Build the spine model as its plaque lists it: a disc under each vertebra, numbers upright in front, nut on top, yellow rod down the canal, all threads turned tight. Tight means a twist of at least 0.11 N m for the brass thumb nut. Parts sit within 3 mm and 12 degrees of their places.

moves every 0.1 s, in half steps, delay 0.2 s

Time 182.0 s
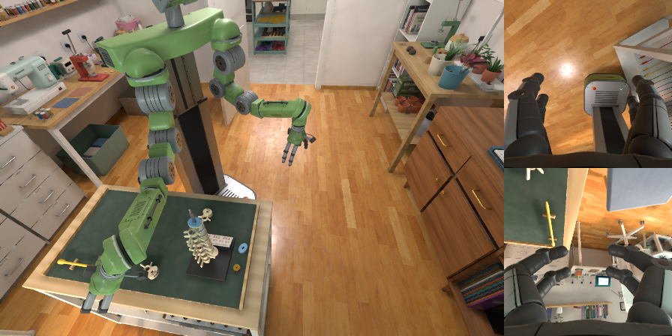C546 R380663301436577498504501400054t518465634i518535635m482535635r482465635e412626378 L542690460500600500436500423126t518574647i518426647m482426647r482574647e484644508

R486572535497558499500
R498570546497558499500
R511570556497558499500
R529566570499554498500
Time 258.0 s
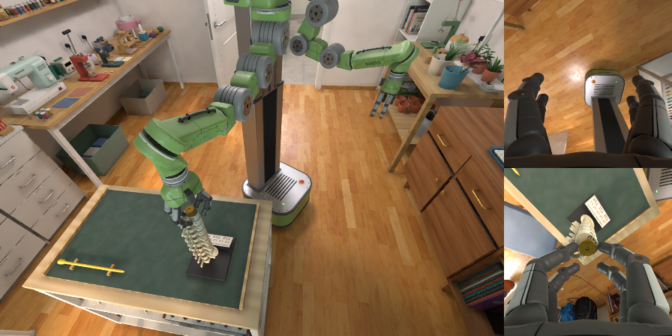C546 R451625337500600500574500567027t519479647i518522647m482522646r482478646e480583405 L650653496500600500437500422126t518574647i518426647m482426647r482574647e591607544

Rt500500499i500498500m500496500r500504500
R500498506500502500500t500503499i500497499m500499500r500501500
R500498504500506500500t500509497i500488496m500491497r500509497
R499498503500524500500t500516494i500480491m500483492r500518492
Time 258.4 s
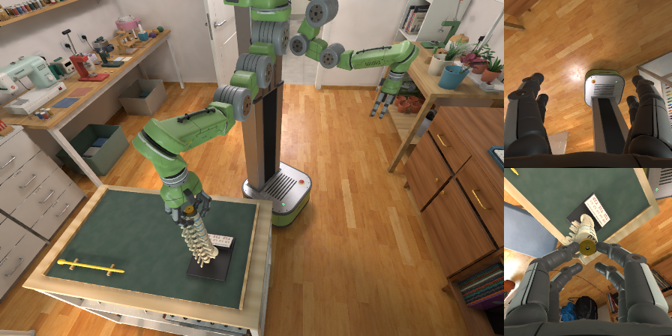C546 R451625337500600500575500566022t519480647i518519647m482517646r482484646e480583405 L650653495500600500437500422126t518574647i518426647m482426647r482574647e591607544

R496498501500544500500t500520491i500475488m500478489r500522489
R491498499500574500500t500519492i500476489m500484493r500516492
R485496499500600500500t500520492
R484496502500612500500e490482497 Le500498500
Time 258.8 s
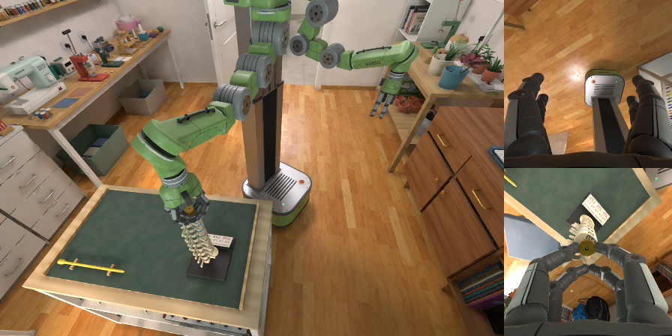C546 R450625336500600500589499546018t519482646i518516646m482506642r482495642e479580405 L650653495500600500437500422126t518574647i518426647m482426647r482574647e591607544

R483496506500612500500e492492501
R485496510500612500500t500519492e493494503
R486496514501614502500e493500505
R489496517501614502500t500518493i500477490m500490495r500511495
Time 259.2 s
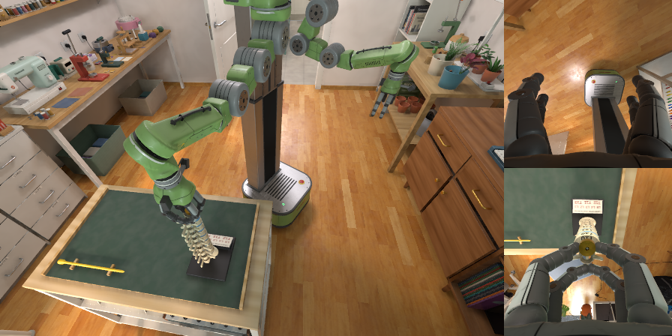C546 R446625336501600500594499466017t518483646i518517646m482506642r482495642e477578405 L650653495500600500437500422126t518574647i518426647m482426647r482574647e591607544

R493496520500614500500
R495496521500612500500
R498498522500612500500t501517493i500478491m500491496r500510495
R502498523500614500500t501516493i500479491m500492496r500509495
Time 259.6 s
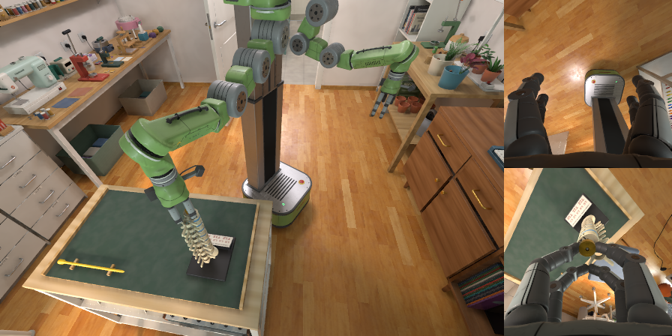C546 R443625339500600500535500406017t518483647i518517646m482506642r482495642e476581407 L650653495500600500437500422126t518574647i518426647m482426647r482574647e591607544

R505496519500606500500t501515494i499480492m500493497r500508496
R505496513500566500500t500514494i499480492r500507497
R503498507500524500500i499481492m500494497
R502498506i499481492
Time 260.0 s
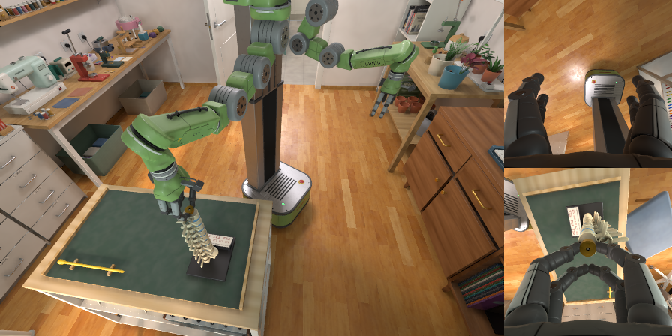C546 R443625342500600500459500409017t518483647i518517646m482506642r482495642e476585409 L650653496500600500437500422126t518574647i518426647m482426647r482574647e591607544

Rt501513495i499481493r500506497
hold
R502496506500504500500
R503496507500526500500i499481492r500507497
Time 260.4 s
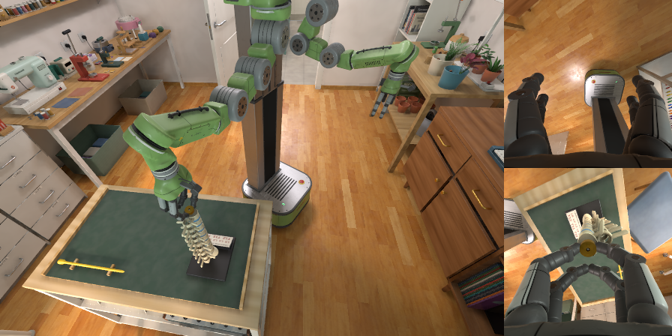C546 R444625342500600500455500411017t518484646i518517646m482506642r482494643e476585409 L650653495500600500437500422126t518574647i518426647m482426647r482574647e591606544

R506498511500552500500i499481492
R507498512500562500500i499481492m500495498r500506497
R507498512500560500500i499482493
R504498509500538500500t501512495i499482493
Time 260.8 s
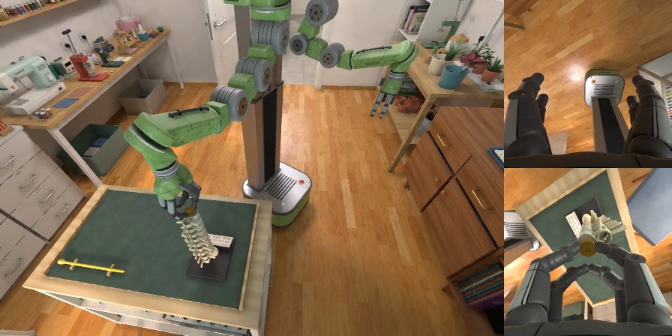C546 R445625343500600500429500429017t518484646i518517647m482506642r482494643e477586410 L650653496500600500437500422126t518574647i518426647m482426647r482574647e591607544

Ri498482493r500505498
Ri498482493m500495498
Ri498482493
R500498504500504500500t501511496i498482493
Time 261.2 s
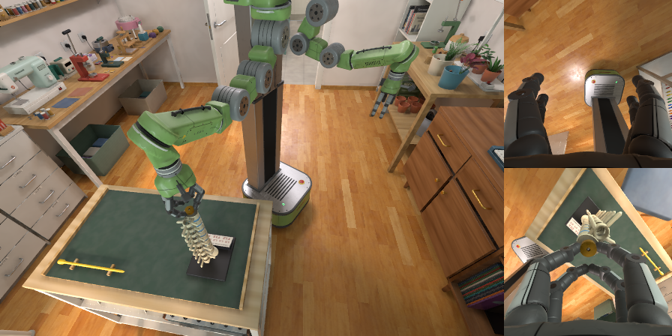C546 R445625344500600500419500442018t518484646i518518647m482506643r482494643e477586410 L650653496500600500437500422126t518574647i518426647m482426647r482574647e591606544

R502498506500514500500i498482493
R503498507500520500500i498482493m500496498
R502498506500516500500i498482493
Ri498483493
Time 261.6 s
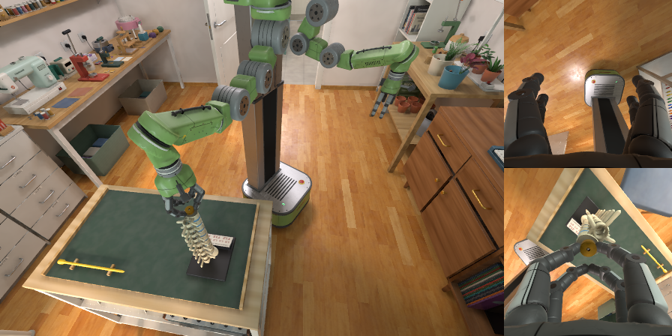C546 R445625344500600500414500448018t518484647i518518647m482507643r482494643e478585410 L650653495500600500437500422126t518574647i518426647m482426647r482574647e591606544

Ri498483494r500504498
Ri498483494
Ri497483494
R502498506500508500500t501511496i497483494
R502498506500514500500i497483494
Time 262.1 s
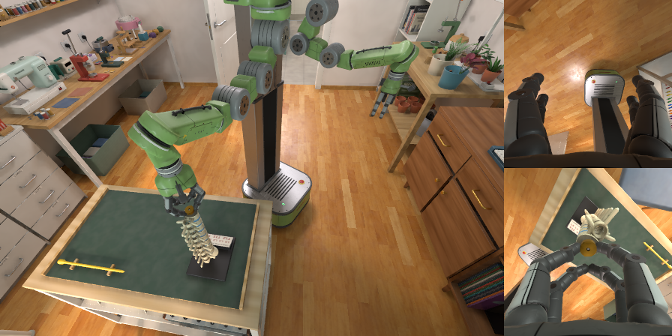C546 R445625344500600500413500451018t518484647i518518647m482507643r482494643e478585410 L650653495500600500437500422126t518574647i518426647m482426647r482574647e591606544

R502498506500512500500i497483493
Rt501510496i497483494m500497499e501490502 Le500502500
Ri497483494
Ri497483494
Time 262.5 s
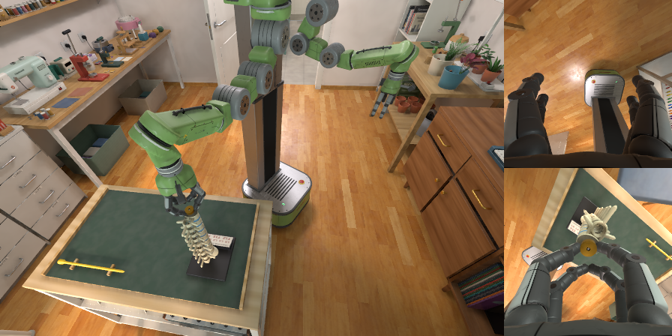C546 R446625344500600500410500457018t518484647i518518647m482507643r482494643e478584411 L650653495500600500437500422126t518574647i518426647m482426647r482574647e591607544

Ri497483493
R501498504500508500500i497483493
R502498506500516500500i497483493
Ri497483494
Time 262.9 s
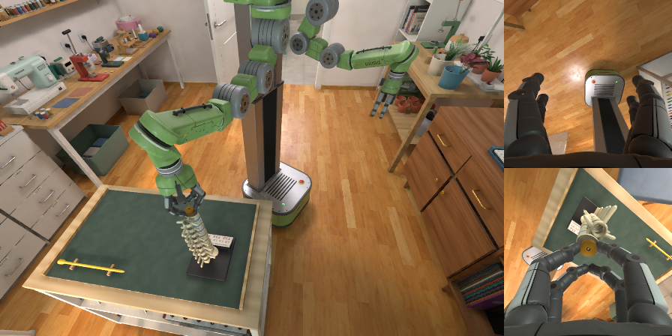C546 R446625344500600500409500459018t518483647i518518647m482507643r482494643e478584411 L650653496500600500437500422126t518574647i518426647m482426647r482574647e591607544

Rt501511496i496482493m500496498
Ri496482493r500505498
Ri496482493
Rt501508497i497486495m500497499r500504499
R500498504500502500500t500503499i499495499m500499500r500501500
Rt500499500i500501500m500501500r500499500
Rt500499500m500501500r500499500
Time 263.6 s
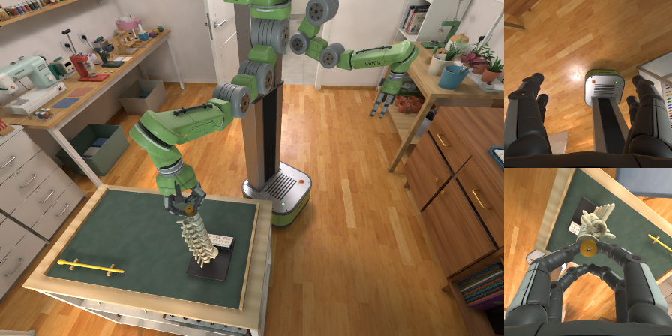C546 R446625344500600500407500463020t518483647i518519647m482507643r482494643e478584411 L650653496500600500437500422126t518574647i518426647m482426647r482574647e591607544

Rt500498500i500502500m500502500r500498500
Rt500498500i500502500m500503500r500497500
Rt500495500i500505500m500508501r500492501
Ri500506500m500510502r500489502
Rm500510503r500489503
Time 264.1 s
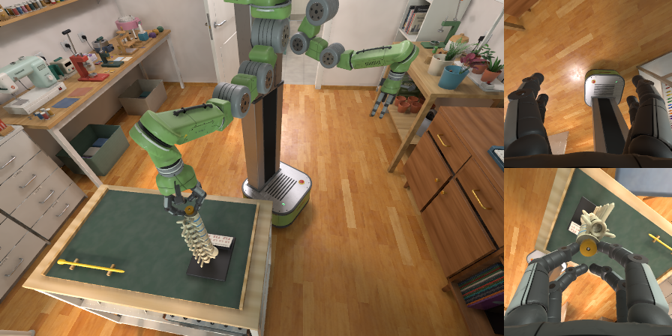C546 R446625344500600500407500464028t518478647i518523647m482513644r482489644e478584411 L650653496500600500437500422126t518574647i518426647m482426647r482574647e591607544

Ri500501499m500508502r500491502
Rt501500500i500498500
Ri500497500m500503501
hold
